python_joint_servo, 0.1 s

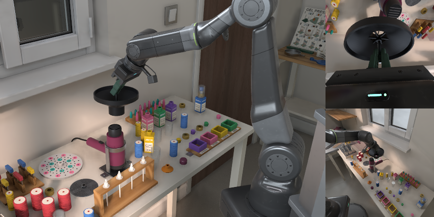R joints -52 24 84 0 39 6, 467 417 285, 33 42 -84, -72 69 7, 7. Torso joints 424. Base. Camera -715 583 831, 85 -24 -46, -26 -96 2
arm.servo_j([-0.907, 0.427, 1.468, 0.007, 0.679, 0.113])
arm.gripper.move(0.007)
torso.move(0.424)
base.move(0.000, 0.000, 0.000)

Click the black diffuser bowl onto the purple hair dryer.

arm.servo_j([-1.011, 0.389, 1.561, -0.152, 0.623, 0.307])
arm.gripper.move(0.000)
